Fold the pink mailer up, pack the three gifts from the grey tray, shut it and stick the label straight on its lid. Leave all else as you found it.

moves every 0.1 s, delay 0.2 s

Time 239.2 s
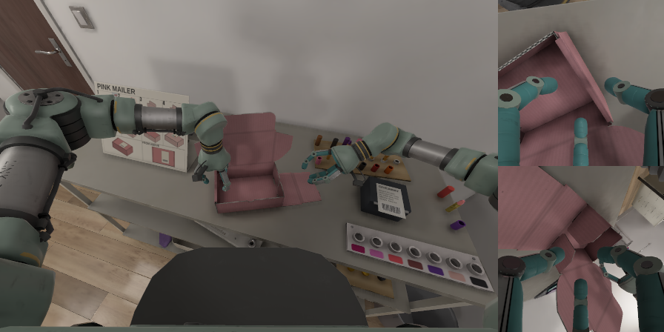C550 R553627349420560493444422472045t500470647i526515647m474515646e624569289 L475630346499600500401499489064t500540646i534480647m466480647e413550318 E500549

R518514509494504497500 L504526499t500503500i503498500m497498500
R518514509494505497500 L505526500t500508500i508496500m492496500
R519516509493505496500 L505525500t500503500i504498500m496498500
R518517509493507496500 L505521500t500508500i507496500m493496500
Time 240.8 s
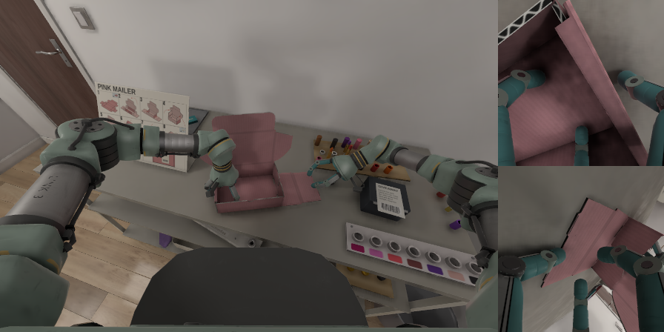C550 R564646357424564494436423495044t500471646i526515647m474515647e614577297 L481650347502600500401502489094t500555646i548474646m452474646e419566320 E500549

Li500495502
R495499499500498500500t500497502 Lm499496501
R494499499500496500500t500497502 Li501494502
R494497499t500496502
R494495499 Li501494502m499496501
R493488499
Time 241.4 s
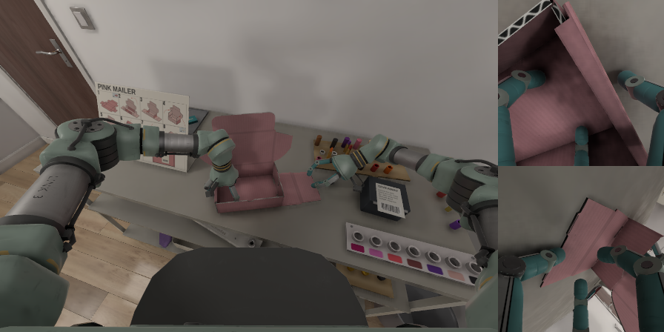C550 R563646357424565493435424494044t500470646i526515647m474515647e614577298 L481650347502600500401502489094t500555646i548474646m452473646e419566320 E500549

R491480499 Li501493501
R486470498t500501500 Lm499495501
R480463497t500505499
R470464496500499502500t500508498e504481502 Li501492501m498495501
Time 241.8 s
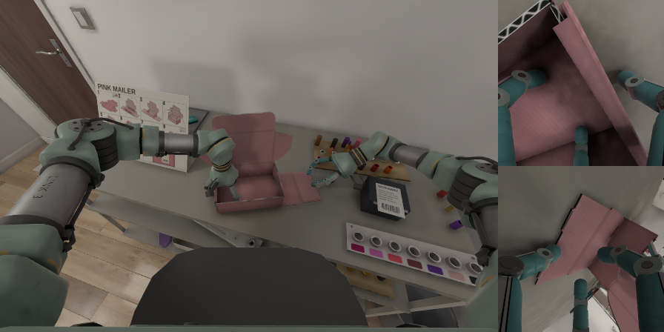C550 R562643357425565491435424493049t500464648i526515647m474515647e614575298 L481650347502600500401502489094t500555646i548474646m453473646e419566320 E500549

R465470496t500510498
R485486498t500510498 Lm498495501
R510502501t500506499
R524508503 Li501492501m498495501
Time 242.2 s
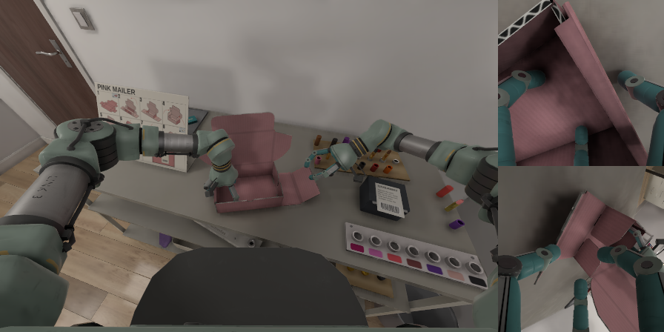C549 R556631356425566492435425492046t500467646i526515647m474515647e617568298 L480650347502600500401502489094t500555646i548474646m452473646e418566320 E500549

Rt500498501
R506499500t500497501
R501499499 Li501493502
Li501493502m497496501
